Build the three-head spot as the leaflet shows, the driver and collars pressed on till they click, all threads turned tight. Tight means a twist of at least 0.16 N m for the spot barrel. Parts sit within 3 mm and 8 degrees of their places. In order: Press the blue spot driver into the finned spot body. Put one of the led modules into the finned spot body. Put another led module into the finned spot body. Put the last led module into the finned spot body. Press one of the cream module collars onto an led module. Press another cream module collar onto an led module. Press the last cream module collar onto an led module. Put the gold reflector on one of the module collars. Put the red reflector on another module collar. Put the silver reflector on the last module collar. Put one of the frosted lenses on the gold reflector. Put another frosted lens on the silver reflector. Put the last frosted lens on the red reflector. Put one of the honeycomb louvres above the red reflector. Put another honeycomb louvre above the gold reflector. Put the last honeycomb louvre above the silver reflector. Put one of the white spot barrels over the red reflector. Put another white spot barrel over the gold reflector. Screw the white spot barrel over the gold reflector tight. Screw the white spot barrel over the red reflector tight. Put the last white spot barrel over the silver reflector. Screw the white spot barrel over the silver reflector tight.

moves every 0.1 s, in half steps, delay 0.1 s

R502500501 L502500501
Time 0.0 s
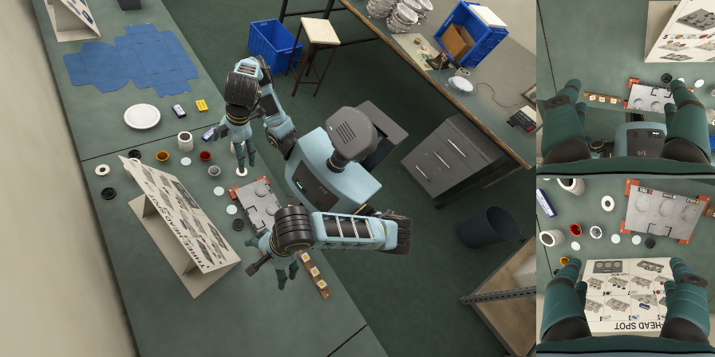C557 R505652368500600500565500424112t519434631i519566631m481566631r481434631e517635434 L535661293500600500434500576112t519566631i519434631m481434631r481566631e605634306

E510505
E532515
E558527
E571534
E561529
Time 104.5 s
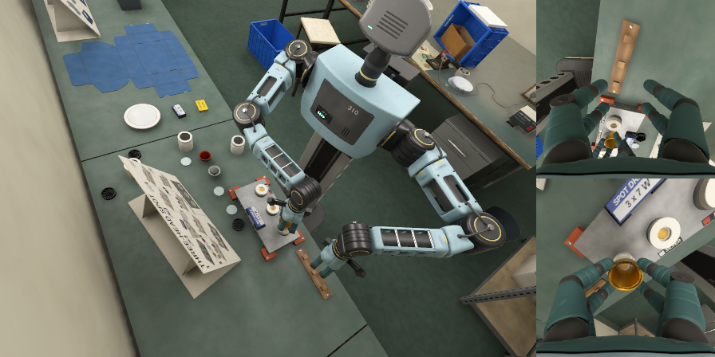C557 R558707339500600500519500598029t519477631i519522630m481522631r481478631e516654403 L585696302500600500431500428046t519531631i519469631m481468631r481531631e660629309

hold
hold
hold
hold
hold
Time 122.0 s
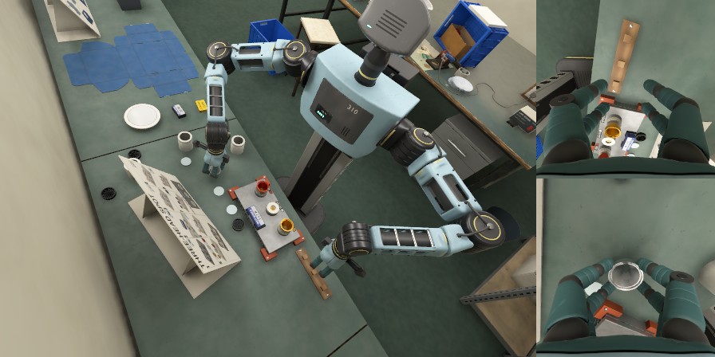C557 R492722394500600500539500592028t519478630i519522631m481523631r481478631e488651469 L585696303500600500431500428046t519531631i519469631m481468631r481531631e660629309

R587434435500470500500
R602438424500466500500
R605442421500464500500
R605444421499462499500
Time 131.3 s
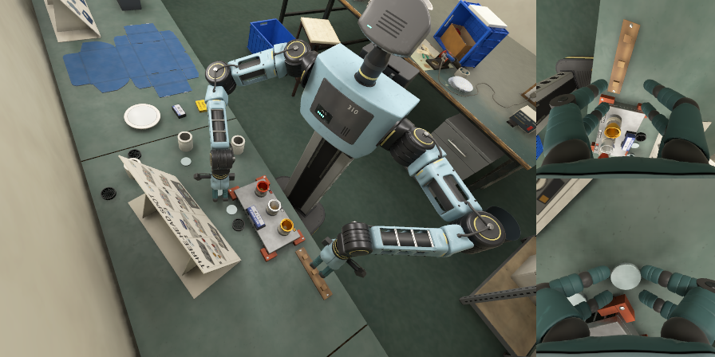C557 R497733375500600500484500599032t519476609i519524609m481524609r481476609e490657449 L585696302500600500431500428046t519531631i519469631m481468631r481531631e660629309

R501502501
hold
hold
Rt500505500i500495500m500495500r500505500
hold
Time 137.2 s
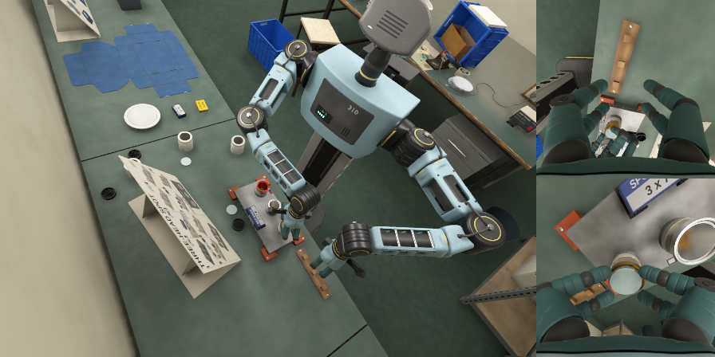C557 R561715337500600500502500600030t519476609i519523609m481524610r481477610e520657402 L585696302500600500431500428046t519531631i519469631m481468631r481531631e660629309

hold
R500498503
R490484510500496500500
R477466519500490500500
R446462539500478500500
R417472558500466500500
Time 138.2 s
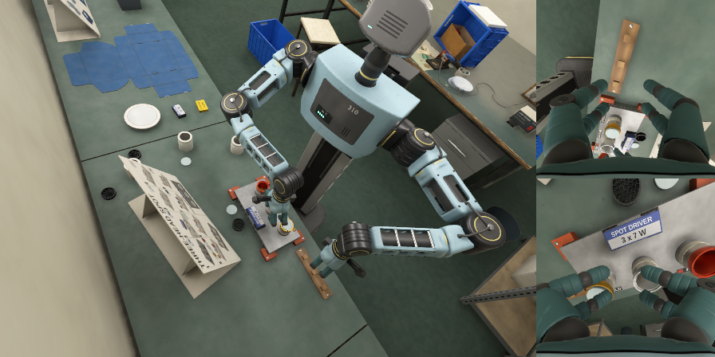C557 R547710347500600499482501598033t519475609i519524609m481525610r481475610e504655414 L585696302500600500431500428046t519531631i519469631m481468631r481531631e660629309

R384514582503452500500
R386516580503452500500
R386518580501454501500
R386518580500454500500
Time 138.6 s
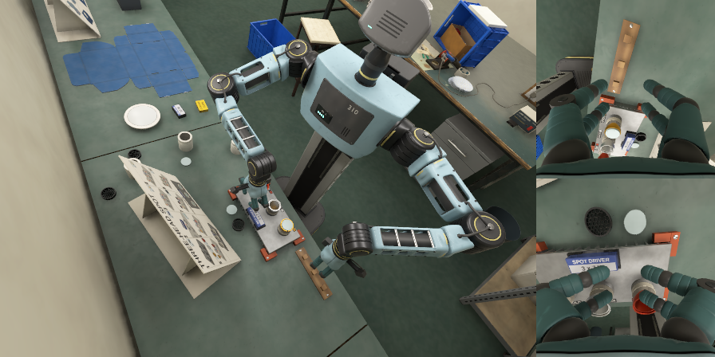C557 R525712362500600500452501588033t519475609i519524609m481525610r481475610e492652431 L585696302500600500431500427046t519531631i519469631m481468631r481531631e660629309

R386520580500454500500
R386520580501454501500
R387518579501454501500
R387518579501454501500
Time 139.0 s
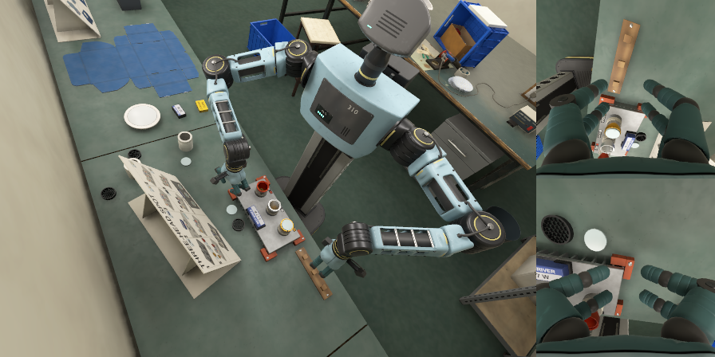C557 R509715373501600499433501574033t519475609i519524609m481525610r481475610e487649449 L585696302500600500431500428046t519531631i519469631m481468631r481531631e660629309

R387516579501452501500
R387516579500452500500
R387516579500452500500
R387516579500454500500
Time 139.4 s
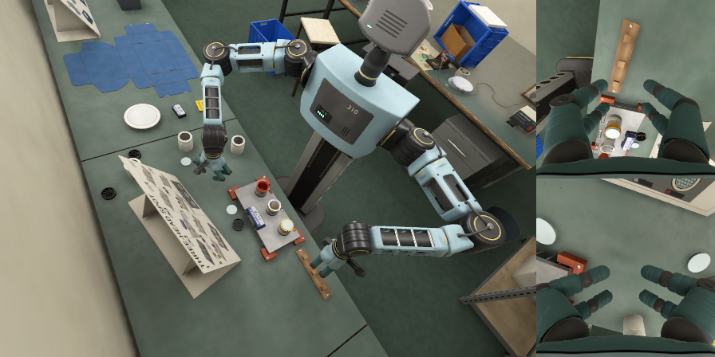C557 R487718388501600500414500551033t519475609i519524609m481525610r481475610e486646462 L585696302500600500431500428046t519531631i519469631m481468631r481531631e660629309

R391516575500456503500
R400514569500458503500
R420514558500464503500
R440514544501474501500
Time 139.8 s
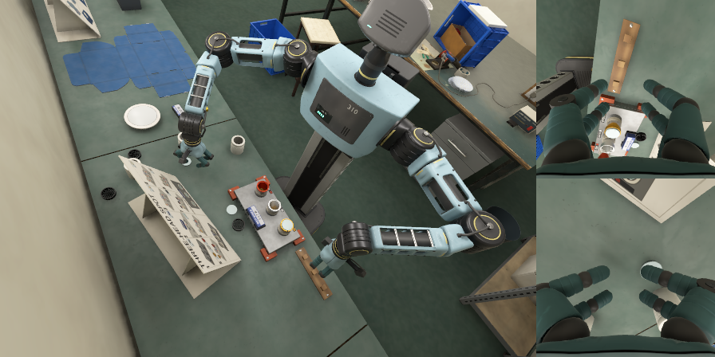C557 R471721399501600500405501530033t519475609i519524609m481525610r481475610e487643471 L585696303500600500431500427046t519531631i519469631m481468631r481531631e660629309

R463512528501484501500
hold
hold
hold
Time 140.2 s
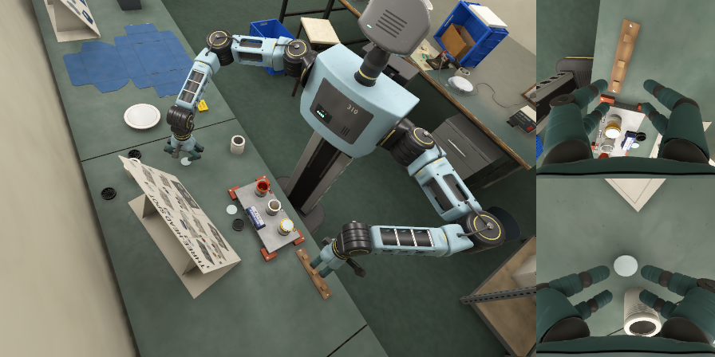C557 R461723406500600501401500515033t519475609i519524609m481525610r481475610e487643473 L585696303500600500431500427046t519531631i519469631m481468631r481531631e660629309

hold
R504514501499500501500
R506530503
R506544503
R503548503
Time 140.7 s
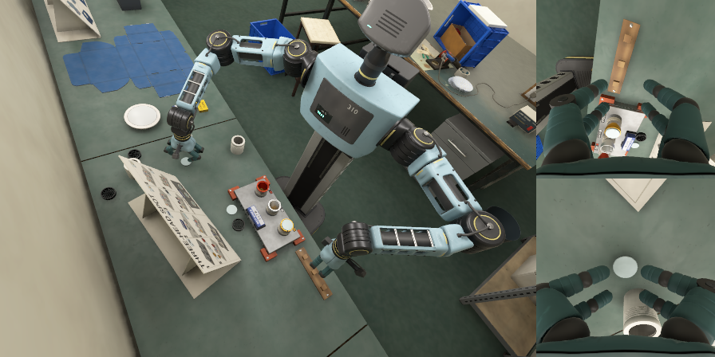C557 R461725406500600500401500515033t519475609i519524609m481525610r481475610e487644473 L585696303500600500431500428046t519531631i519469631m481468631r481531631e660629309

R501544501
R503536500
R503522500
hold
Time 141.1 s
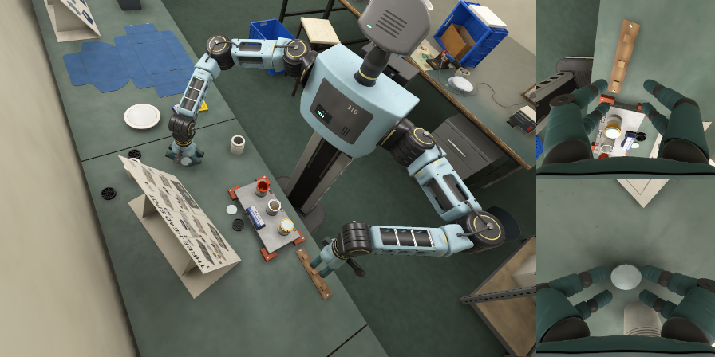C557 R461732406500600500401500515033t519475609i519524609m481525610r481475610e488647471 L585696303500600500431500428046t519531631i519469631m481468631r481531631e660629309

hold
hold
Rt500505500i500495500m500496499r500504499
hold
Rt500505500i500495500m500496500r500504500
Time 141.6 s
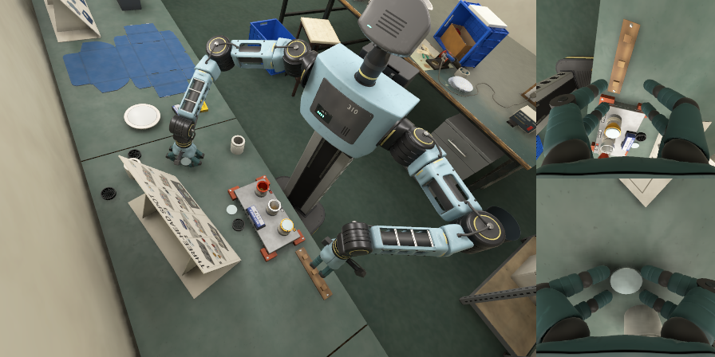C557 R461734406500600500401500515032t519476609i519524609m481525610r481476610e488647471 L585696303500600500431500427046t519531631i519469631m481468631r481531631e660629309

Rt500505500i500495500m500495500r500505500
Rt500505500i500495500m500495500r500505500
Rt500505500i500495500m500495500r500505500
Rt500505500i500495500m500495500r500505500
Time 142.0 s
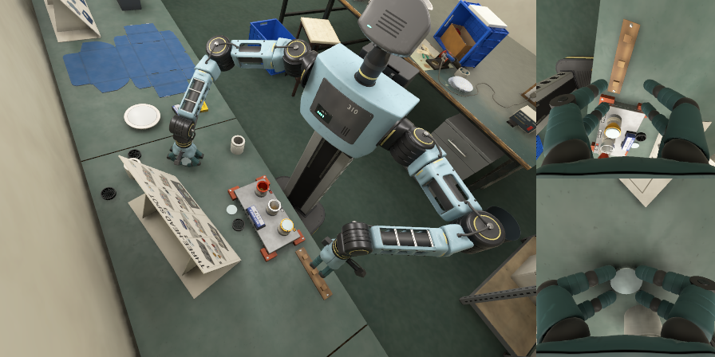C557 R461734406500600500401500515019t519483609i519518609m481519609r481481609e488647471 L585696303500600500431500428046t519531631i519469631m481468631r481531631e660629309

Rt500501499i500499499m500499499r500501499
Rt500502498i500497497m500495497r500504497
Rt500502497i500496496m500494496r500505496
R501498501
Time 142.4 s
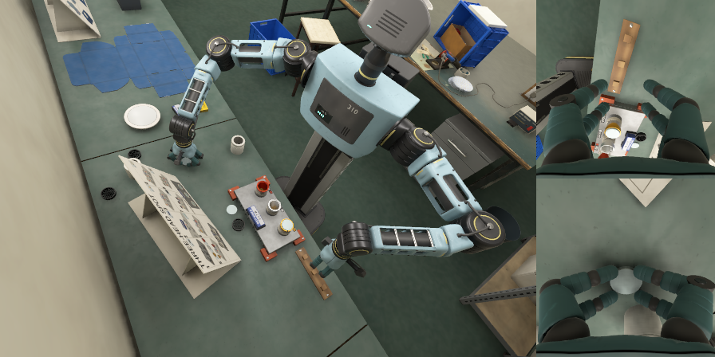C557 R461734406500600500401500515016t519484609i519516609m481518610r481482610e488647471 L585696303500600500431500428046t519531631i519469631m481468631r481531631e660629309

R501490501
R501482501i500496498
R506470500
R513462496499502501500
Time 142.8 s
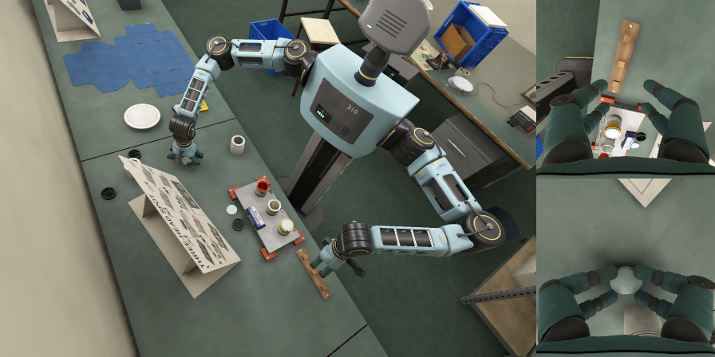C557 R461733406500600500401500515016t519484609i519516609m481518610r481482610e488647471 L585696303500600500431500428046t519531631i519469631m481468631r481531631e660629309

R531456484500506500500
R553456471500510500500
R580456456500514500500
R601458446499518499500
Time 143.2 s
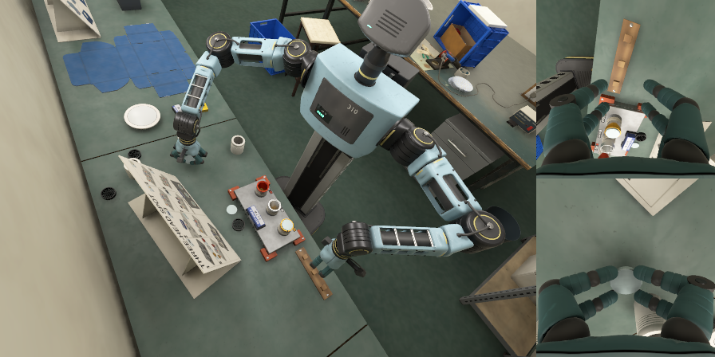C557 R465727404499600500402499517016t519484609i519516609m481518610r481482610e487645473 L585696303500600500431500427046t519531631i519469631m481468631r481531631e660629309

R614462440499520499500e492498463
R618466435500520497500
R620468434501520499500
R620468434501520499500
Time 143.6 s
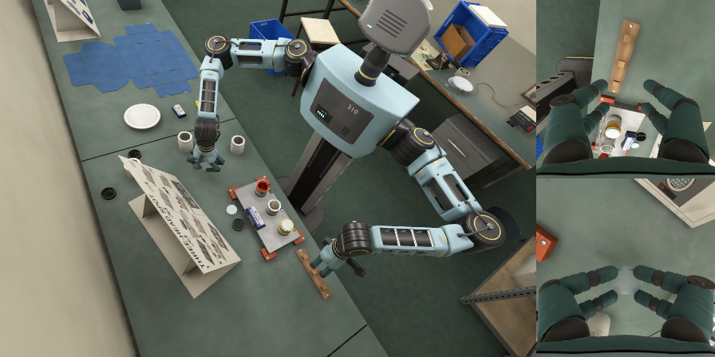C557 R482720394499600499404499528016t519484609i519516609m481518610r481482609e486644468 L585696303500600500431500427046t519531631i519469631m481468631r481531631e660629309

R621468435500520500500
R620468437499520499500
R620468437499520499500
R620468437499520499500
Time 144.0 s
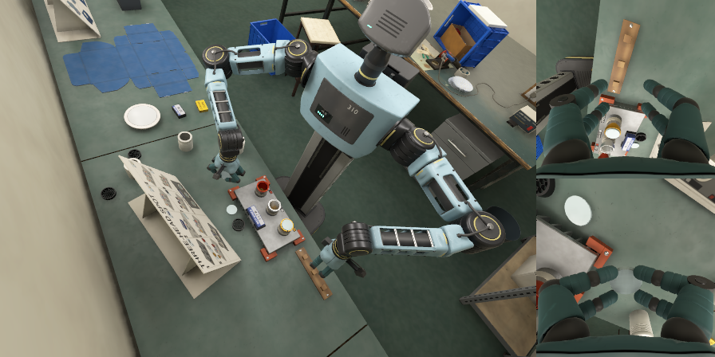C557 R502715383499600500408499539016t519484609i519516609m481518610r481482609e486647456 L585696302500600500431500428046t519531631i519469631m481468631r481531631e660629309

R621472435500520500500
R621476435500520500500
R621482435499520499500
R623486437499520499500
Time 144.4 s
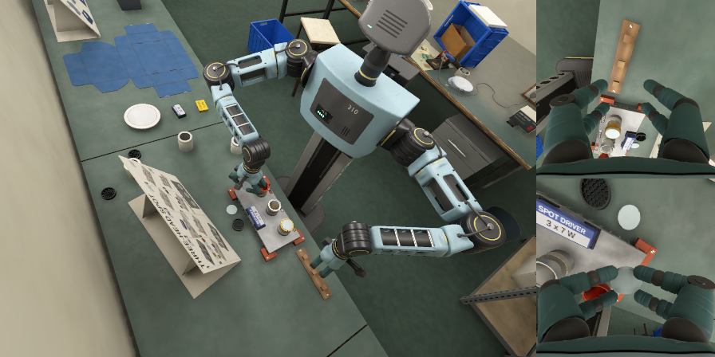C557 R525710370499600500414499551016t519484609i519516609m481518610r481482609e489650440 L585696302500600500431500428046t519531631i519469631m481468631r481531631e660629309

R617492440499518499500
R608496445499518499500
R587504458499514499500t500502500i500497499m500494496
R564508471499510499500
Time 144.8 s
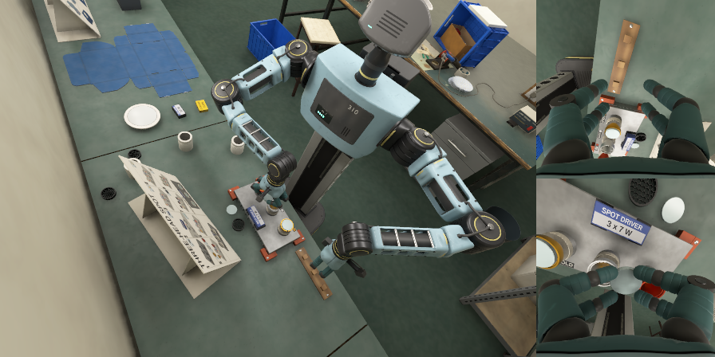C557 R544709359499600500420499560016t519484609i519516609m481518610r481482609e497653422 L585696302500600500431500428046t519531631i519469631m481468631r481531631e660629309

R536508485
hold
R503500500
hold
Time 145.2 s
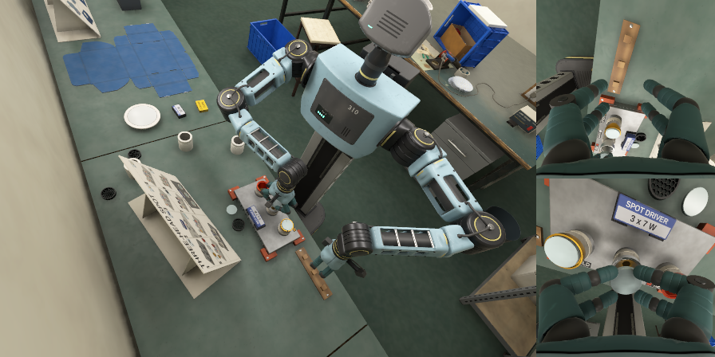C557 R550710356499600500422499562016t519484610i519516609m481518610r481482610e502655416 L585696302500600500431500428046t519531631i519469631m481468631r481531631e660629309

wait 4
R499500504
hold
hold
hold
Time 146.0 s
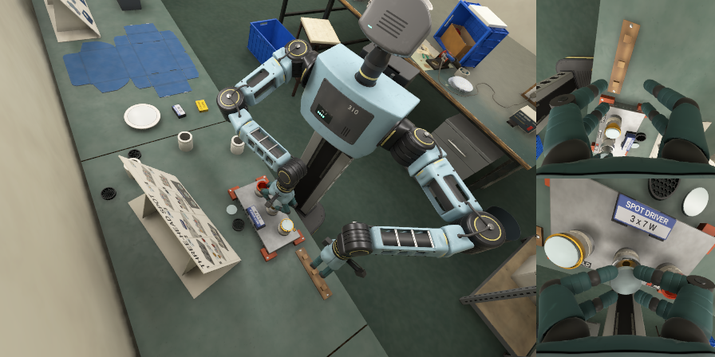C557 R550710356500600500422500562016t519484610i519516609m481518610r481482610e502655416 L585696302500600500431500427046t519531631i519469631m481468631r481531631e660629309

R499510501
R499520501
R499526501
R500524503
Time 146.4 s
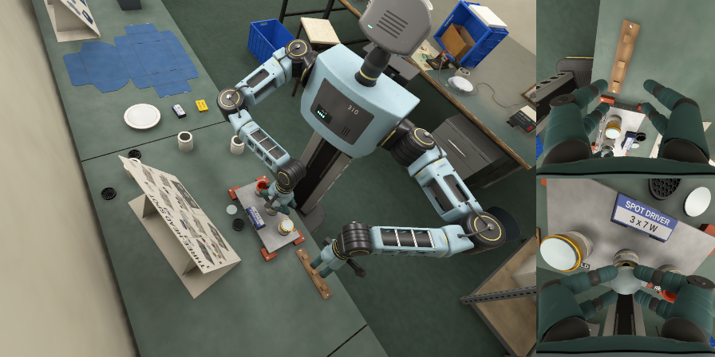C557 R550712356500600500422500562016t519484610i519516609m481518610r481482610e502655416 L585696302500600500431500427046t519531631i519469631m481468631r481531631e660629309

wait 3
Rm500495497r500504497
Rt500501500i500499500m500498499r500501499
Rt500499500i500501500m500501500r500499500
Rt500496500i500504500m500504500r500497500
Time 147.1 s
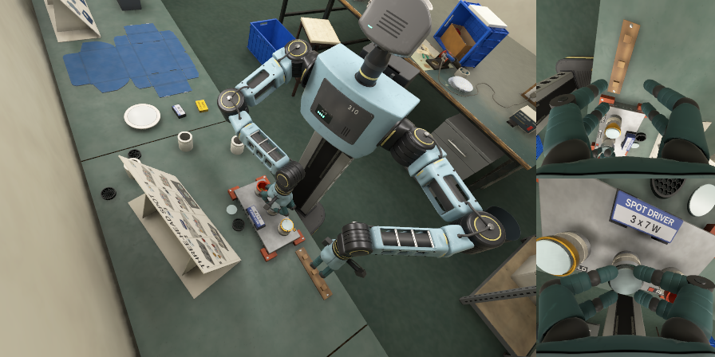C557 R550715356500600500422500562016t519484610i519516609m481518610r481482609e503656417 L585696302500600500431500427046t519531631i519469631m481468631r481531631e660629309

Rt500494500i500506500m500506500r500494500
R500500503t500492500i500508500m500506500r500494500
hold
hold
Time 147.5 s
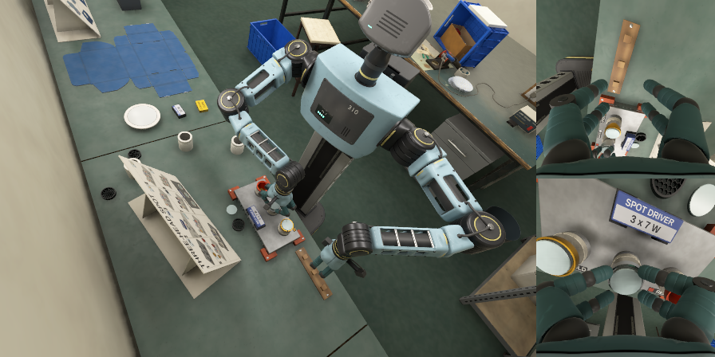C557 R550715356500600500422500562029t519477610i519522610m481524610r481477610e503656417 L585696302500600500431500428046t519531631i519469631m481468631r481531631e660629309

hold
hold
R497496503
R483478503500502500500
R463460502500506500500
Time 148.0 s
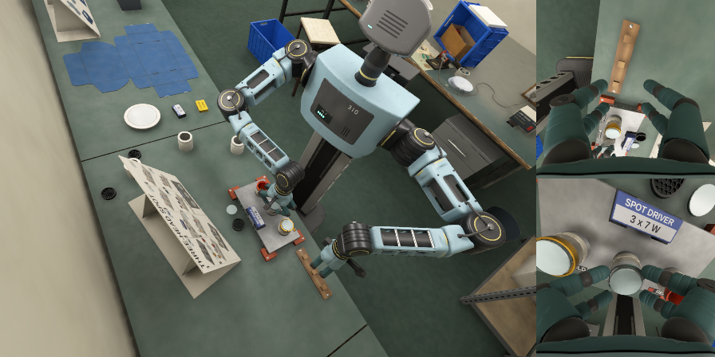C557 R549715356500600500422500562033t519475610i519525610m481525610r481475610e503656417 L585696302500600500431500427046t519531631i519469631m481468631r481531631e660629309

R425464500500512500500
R391482500500516500500
R367510501500518500500
R363532502500518500500
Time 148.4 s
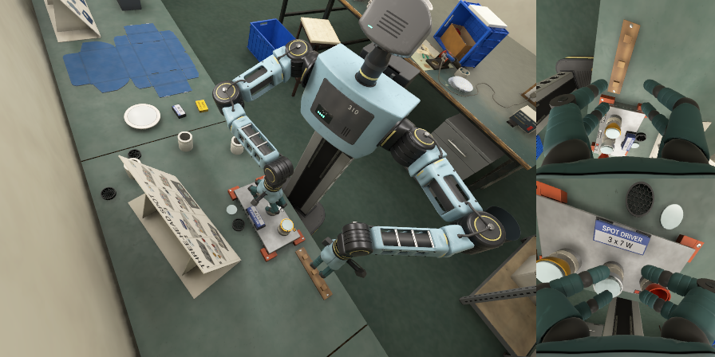C557 R537710356500600500426500567033t519475610i519525610m481525610r481475610e498653421 L585696302500600500431500428046t519531631i519469631m481468631r481531631e660629309

R373548504500516500500
R388556502499514501500
R417554503499512501500
R446550502
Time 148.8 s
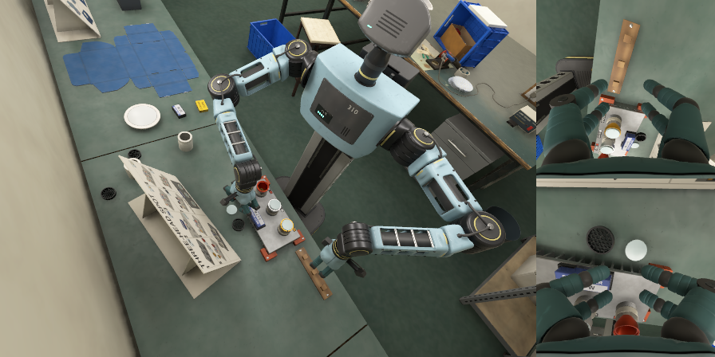C557 R516718356500600500432500574033t519475610i519525610m481525610r481475610e494653429 L585696302500600500431500427046t519531631i519469631m481468631r481531631e660629309

R475534502
hold
hold
hold
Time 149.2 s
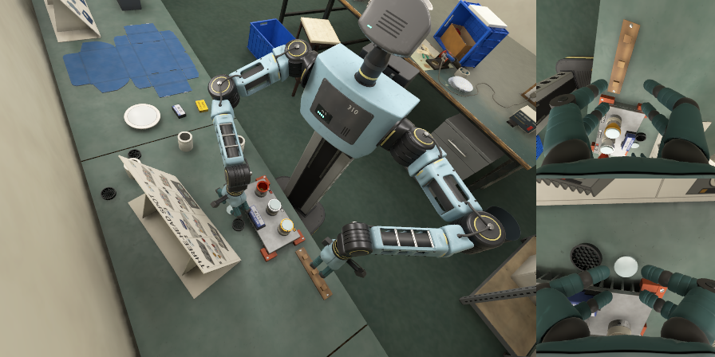C557 R511723356500600500434500575033t519475610i519525610m481525610r481475610e494655430 L585696302500600500431500427046t519531631i519469631m481468631r481531631e660629309

R500498503
hold
R500508503
R500524503
R500540503501500501500
R500546503
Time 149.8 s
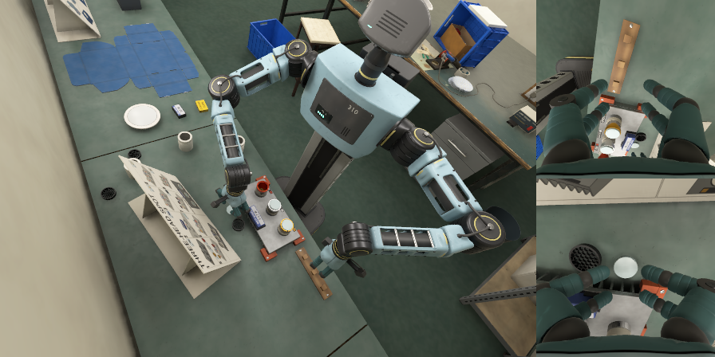C557 R511724356500600500434500575033t519475610i519525610m481525610r481475610e494656430 L585696302500600500431500428046t519531631i519469631m481468631r481531631e660629309

R501546504
R501540504
R500530503
hold
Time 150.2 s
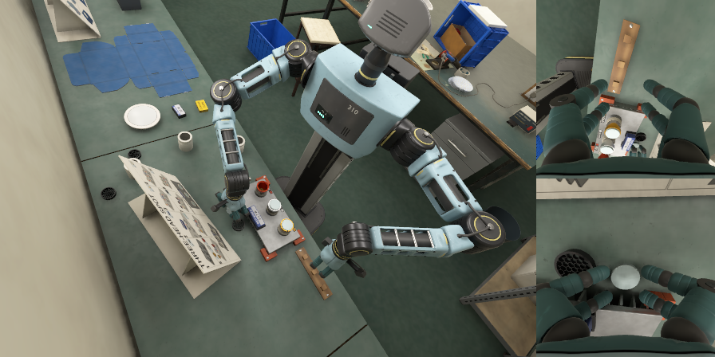C557 R511732356499600501434499575033t519475610i519525610m481525610r481475610e496658429 L585696302500600500431500428046t519531631i519469631m481468631r481531631e660629309

hold
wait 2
Rt500504499i500495499m500496499r500504499
hold
Rt500504500m500496500r500505500
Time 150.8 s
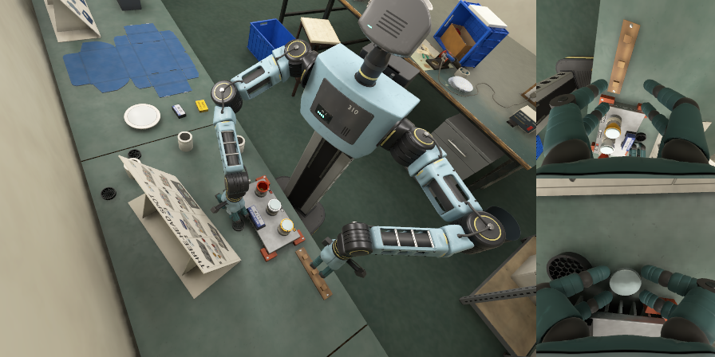C557 R511734356499600500434499575032t519476610i519524609m481525610r481476609e497659429 L585696302500600500431500427046t519531631i519469631m481468631r481531631e660629309

Rt500505500i500495500m500495500r500505500
Rt500505500i500495500m500495500r500505500
Rt500505500i500495500m500495500r500505500
Rt500505500i500495500m500495500r500505500
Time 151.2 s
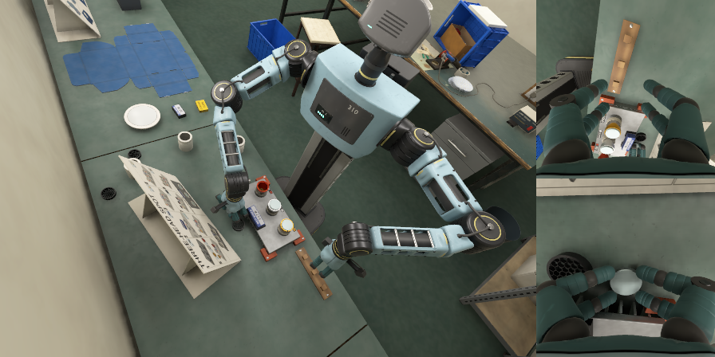C557 R511734356499600500434499575020t519482609i519518609m481519609r481481609e497659429 L585696302500600500431500427046t519531631i519469631m481468631r481531631e660629309

Rt500501500i500499500m500499500r500501500
Rt500502498i500497498m500496498r500503498
Rt500503497i500495496m500495496r500504496
R500496503t500502498i500496497m500496497r500504497
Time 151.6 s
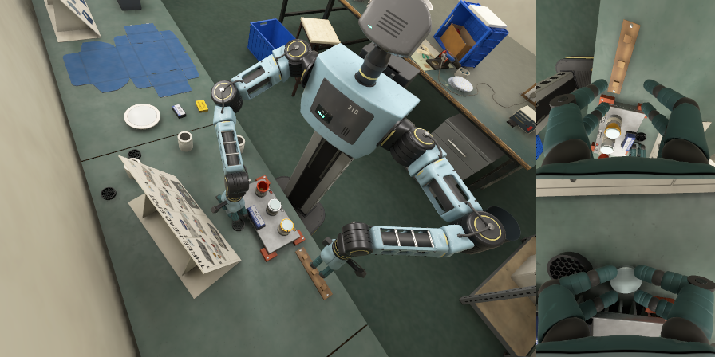C557 R511734356499600500434499575017t519483610i519517609m481518610r481483610e497659429 L585696302500600500431500428046t519531631i519469631m481468631r481531631e660629309

R500488503
R501476504
R504466504499502499500m500495497
R511456511499510499500
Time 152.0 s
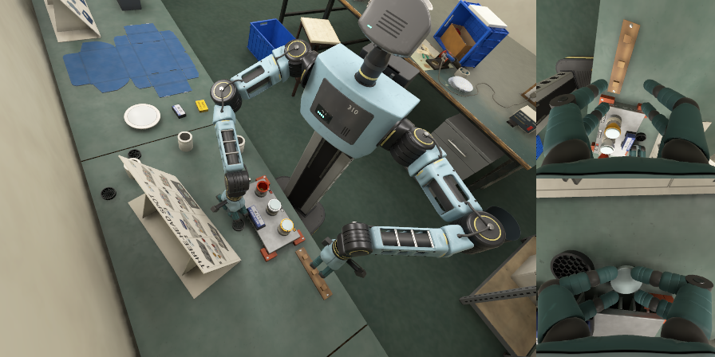C557 R511732356499600500434499575013t519484609i519513607m481519610r481483609e496659429 L585696302500600500431500428046t519531631i519469631m481468631r481531631e660629309

R521446522500520500500
R536436532500530500500
R547430540500540500500m500494496
R554428545500544500500
